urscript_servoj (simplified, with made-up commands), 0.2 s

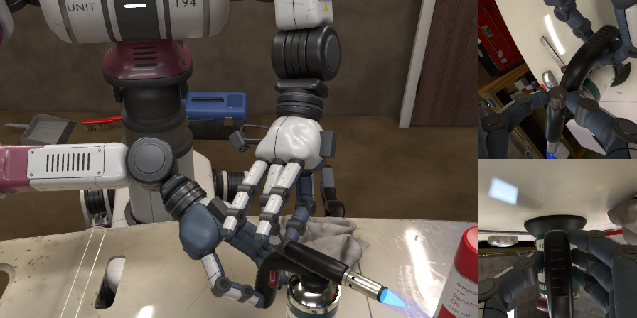R joints 70 14 92 101 13 50 150, 581 157 109, 62 60 -50, -70 72 0, 20, tips 0 -19 144, 23 18 146, 0 19 146, -23 17 146. L joints 155 -4 0 125 -35 24 -4, 594 178 215, 64 -21 -74, -49 64 -60, 14, tips 0 17 144, 23 -85 142, 0 -15 146, -23 -85 142. Torso joints 181. Camera 1075 66 675, -81 10 -57, 12 99 0
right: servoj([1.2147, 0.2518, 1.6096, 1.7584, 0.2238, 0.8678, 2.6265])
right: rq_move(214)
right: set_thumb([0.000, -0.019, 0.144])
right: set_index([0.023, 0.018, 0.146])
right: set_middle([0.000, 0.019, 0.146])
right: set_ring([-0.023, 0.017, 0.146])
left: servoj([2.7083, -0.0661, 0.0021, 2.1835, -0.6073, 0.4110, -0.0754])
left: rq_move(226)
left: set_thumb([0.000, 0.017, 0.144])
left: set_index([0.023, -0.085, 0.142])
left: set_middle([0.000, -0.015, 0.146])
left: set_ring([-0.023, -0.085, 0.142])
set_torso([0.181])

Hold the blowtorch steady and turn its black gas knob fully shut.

right: servoj([1.2170, 0.2546, 1.6111, 1.7640, 0.2235, 0.8706, 2.6264])
right: rq_move(243)
right: set_thumb([0.000, 0.006, 0.132])
right: set_index([0.023, 0.004, 0.141])
right: set_middle([0.000, 0.003, 0.140])
right: set_ring([-0.023, 0.005, 0.142])
left: servoj([2.7245, -0.0925, 0.0218, 2.1585, -0.6076, 0.3185, -0.0538])
left: rq_move(255)
left: set_thumb([0.000, 0.006, 0.139])
left: set_index([0.023, -0.083, 0.143])
left: set_middle([0.000, 0.004, 0.138])
left: set_ring([-0.023, -0.083, 0.143])
